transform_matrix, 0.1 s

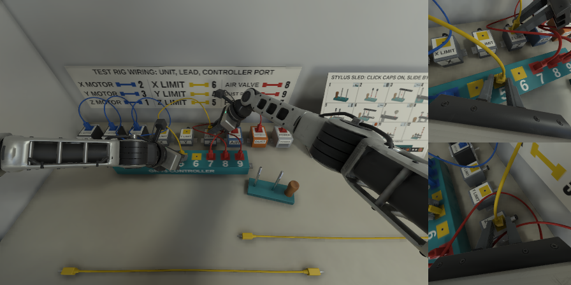R 614 7 56, 17 62 -77, 97 -26 0, 26. L 480 116 61, 56 -33 -76, -51 -86 0, 25. Base. Head 0 48. Camera 118 0 530, 67 0 -74, 0 -100 0
right matrix: 0.198 0.965 0.169 0.614 0.739 -0.261 0.621 0.007 0.644 0.002 -0.765 0.056; gripper: 0.026
left matrix: 0.653 -0.510 0.561 0.480 -0.389 -0.860 -0.330 0.116 0.650 -0.003 -0.760 0.061; gripper: 0.025
base: 0.000 0.000 0.000
head: -0.001 0.839

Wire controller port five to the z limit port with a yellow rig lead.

right matrix: 0.198 0.965 0.170 0.614 0.738 -0.261 0.622 0.007 0.645 0.002 -0.765 0.056
left matrix: 0.655 -0.510 0.558 0.480 -0.389 -0.860 -0.330 0.115 0.648 -0.001 -0.762 0.059; gripper: 0.026
